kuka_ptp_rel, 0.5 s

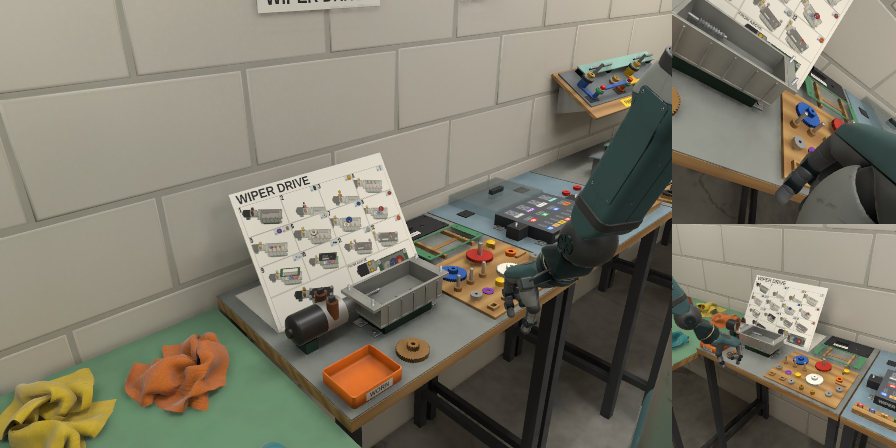R joints -50 37 119 -13 0, 385 414 937, 0 0 -100, 64 77 0, 19, tips 15 23 124, 15 71 126, 6 43 74. Torso joints 721. Base. Camera -385 202 1472, 71 57 -41, 61 -79 -4

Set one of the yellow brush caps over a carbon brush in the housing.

PTP_REL {A1 0.03, A2 0.08, A3 -0.11, A4 0.06, A5 -0.02}
GRIP(18.8)
SET_base({forward 41.8, left 0.5, turn_left 1.67})
